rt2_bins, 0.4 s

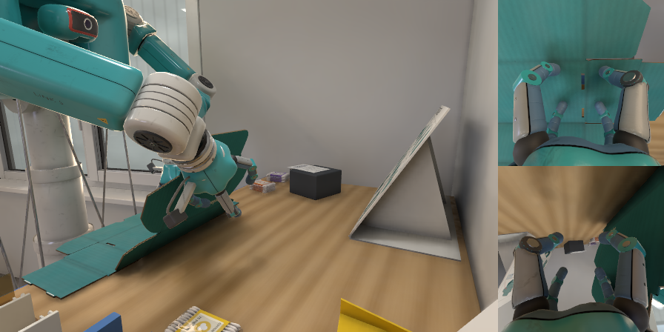R 546 -109 915, -2 78 -63, -56 51 65, 70, tips 0 -42 123, 42 0 123, 0 42 123, -41 0 123. L 331 67 795, 2 -1 -100, -55 84 -2, 71, tips 0 42 123, 47 0 123, 0 -42 123, -42 0 123. Base. Camera 747 -558 1057, -33 92 -20, 94 33 -2

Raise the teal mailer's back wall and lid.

0 90 143 146 104 148 134 110 128 128 128 128 128 128 128 128 128 128 128 128 128 128 128 128 128 128 111 128 128 128 125 128 127 128 128 128 130 128 128 128 128 128
